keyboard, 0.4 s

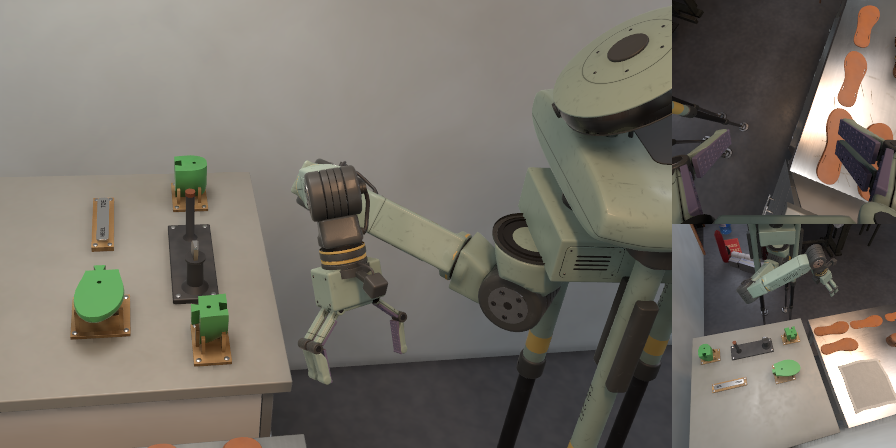R 121 904 930, 24 87 -43, -85 -2 -52, 120. Base. Camera 1072, 5 58 81, 100 -9 0

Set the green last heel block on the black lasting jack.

> a11 r5 w37 i7 e4 j14
